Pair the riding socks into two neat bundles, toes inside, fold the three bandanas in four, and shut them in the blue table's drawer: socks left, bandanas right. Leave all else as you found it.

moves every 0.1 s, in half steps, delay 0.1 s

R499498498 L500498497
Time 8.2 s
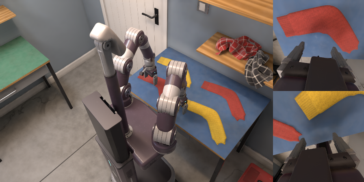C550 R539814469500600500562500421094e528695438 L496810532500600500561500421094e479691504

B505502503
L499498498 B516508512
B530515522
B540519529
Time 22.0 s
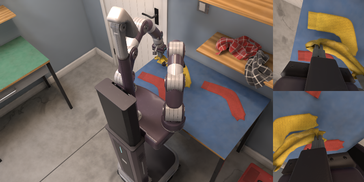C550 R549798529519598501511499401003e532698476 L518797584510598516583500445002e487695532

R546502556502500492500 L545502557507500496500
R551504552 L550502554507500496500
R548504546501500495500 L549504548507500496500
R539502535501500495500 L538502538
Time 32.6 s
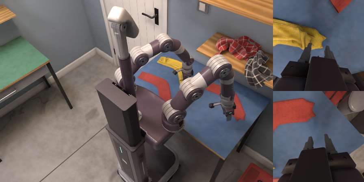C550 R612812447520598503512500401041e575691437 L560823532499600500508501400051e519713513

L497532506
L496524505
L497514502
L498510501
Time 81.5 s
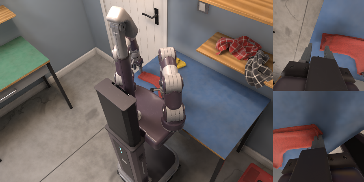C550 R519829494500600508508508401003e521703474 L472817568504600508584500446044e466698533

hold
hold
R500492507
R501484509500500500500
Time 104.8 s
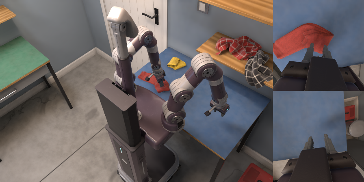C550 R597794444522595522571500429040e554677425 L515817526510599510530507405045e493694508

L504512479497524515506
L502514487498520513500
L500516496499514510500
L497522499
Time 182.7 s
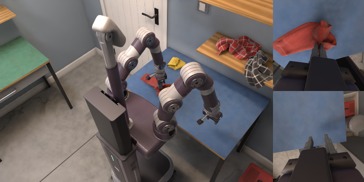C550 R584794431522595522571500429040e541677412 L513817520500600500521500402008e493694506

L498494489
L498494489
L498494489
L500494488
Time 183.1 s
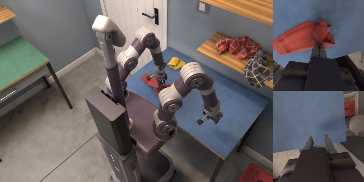C550 R584794431522595522571500429040e541677412 L513816518500600500520500402008e493693504

L500494488
L500494488
L498496489
L498496489
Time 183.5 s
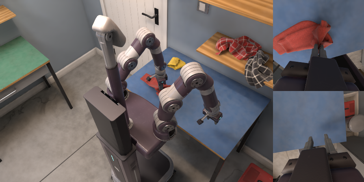C550 R584794431522595522571500429040e541677412 L514815516500600500520500402008e493692503

L500494488
L500496488
L498496489
L498498492
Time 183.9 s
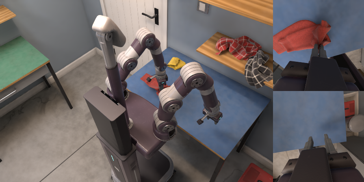C550 R584794431522595522571500429040e541677412 L514814513500600500520500402008e493692501

hold
L499498498
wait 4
L499496498
L498492497
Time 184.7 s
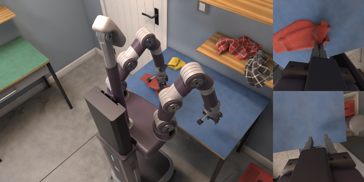C550 R584794431522595522571500429040e541677412 L514814513500600500521500402008e493691500

L500488496
L500488496
L500488496
L500488496
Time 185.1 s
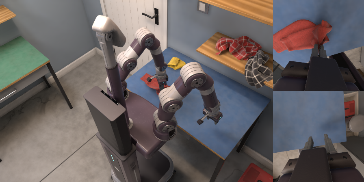C550 R584794431522595522571500429040e541677412 L514812512500600500521500402008e492690499

L500488496
L501488495
L501488495
L500488496
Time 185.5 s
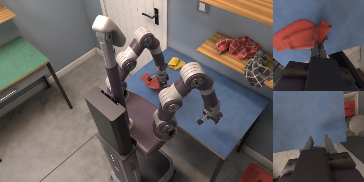C550 R584794431522595522571500429040e541677412 L515810511500600500520500402008e491688497

L500488496
L500488496
L500488496
L501488495
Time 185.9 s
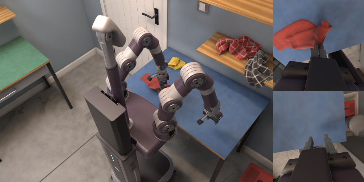C550 R584794431522595522571500429040e541677412 L515807510500600500521500402008e489687496

L501488495
L500488496
L500488496
L500488496
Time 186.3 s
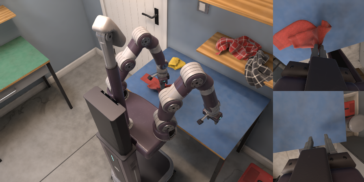C550 R584794431522595522571500429040e541677412 L516805509500600500520500402008e488685494

L500488496
L500488496
L500488496
L501488495
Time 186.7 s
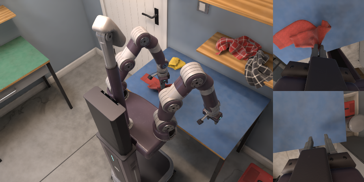C550 R584794431522595522571500429040e541677412 L516803508500600500521500402008e487684493

L501488495
L500486496
L500486496
L501486495
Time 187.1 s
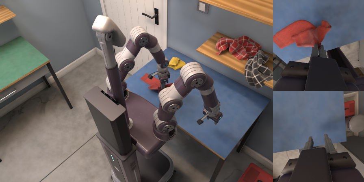C550 R584794431522595522571500429040e541677412 L517801508500600500520500402008e485683492

L501486495
L501486495
L497500499
hold
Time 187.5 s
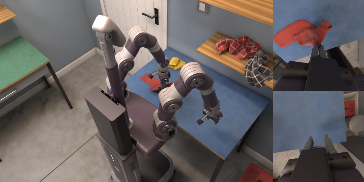C550 R584794431522595522571500429040e541677412 L517799507500600500521500402008e485682491

hold
hold
L499496498
hold
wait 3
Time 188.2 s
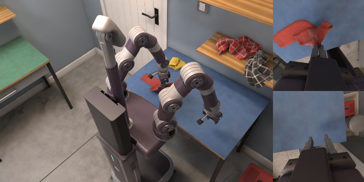C550 R584794431522595522571500429040e541677412 L517800507500600500521500402008e485683492

hold
L500498496
L500502493500502500500
L502506492
L502506492498502501500
L500506493
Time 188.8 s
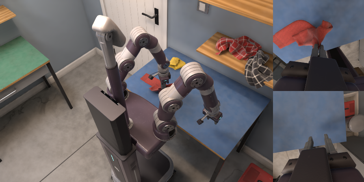C550 R584794431522595522571500429040e541677412 L518801506499600500519500402008e487684492

L500506493500502500500
L499504491501502502500
L499504491
L500506493498502501500
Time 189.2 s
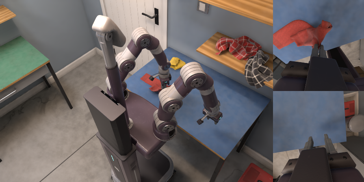C550 R584794431522595522571500429040e541677412 L518803504498600500518501402008e489685491

L500508493
L500508493500502500500
L500506493500502500500
L499506494498502501500
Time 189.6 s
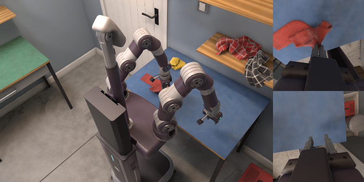C550 R584794431522595522571500429040e541677412 L519805503497600500517500401008e491686491

L499508494498502501500
L499508494500502500500
L499508494500502500500
L499508494501502502500
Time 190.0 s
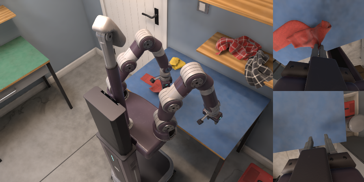C550 R584794431522595522571500429040e541677412 L519807502496600499515500401008e493688491

L499508494499502503500
L500508493
L499508494500502500500
L499508494
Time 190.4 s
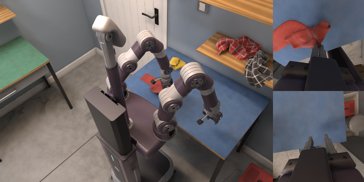C550 R584794431522595522571500429040e541677412 L519810501495600499514500401008e495689491

L497508495500502500500
L498508497
L500508496
L499510494
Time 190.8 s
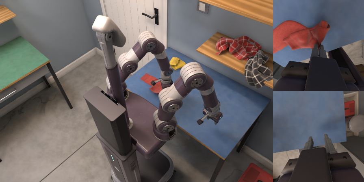C550 R584794431522595522571500429040e541677412 L519811500494600499513500401008e496690491

L497510495500502500500
L497508495
L499508494
L500508496498500501500
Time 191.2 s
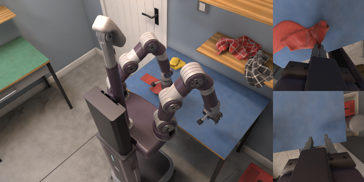C550 R584794431522595522571500429040e541677412 L519814499494600499512500401008e498692490

L498508497
L498508497500500500500
L498510497
L498510497
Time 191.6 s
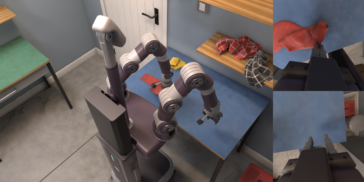C550 R584794431522595522571500429040e541677412 L519816498493600499512500401008e500694490

L498510497
L498508497
L497508495
L497510495
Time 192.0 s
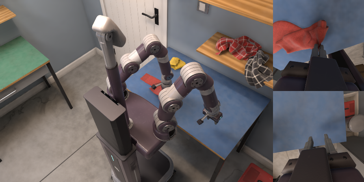C550 R584794431522595522571500429040e541677412 L519819497493600499512500401008e502696490

L498510497
L498508497
L497508495
L497508495
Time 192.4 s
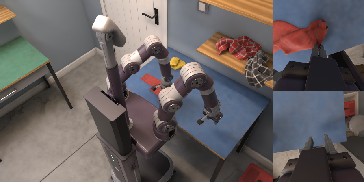C550 R584794431522595522571500429040e541677412 L519821496493600499512500401008e503698490

L498508497
L498510497500500500507
L497508495
L499504494500500500518
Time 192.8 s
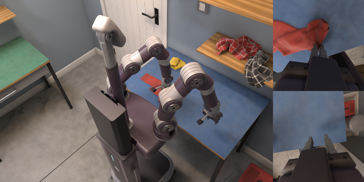C550 R584794431522595522571500429040e541677412 L519823495493600499512500401015e505699490

L499502494
L497502495500500500508
L496498498
L497492499
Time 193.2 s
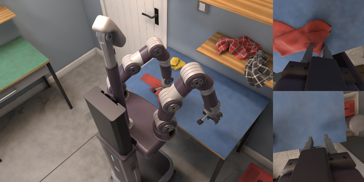C550 R584794431522595522571500429040e541677412 L519824494493600499512500401036e505700489

L498488501
L498486501
L498486501
L497488502502500499505
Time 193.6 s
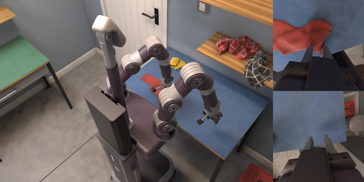C550 R584794431522595522571500429040e541677412 L519821495493600499512500401036e504698489

L497488502
L498488501
L498488501498500501497
L497488502
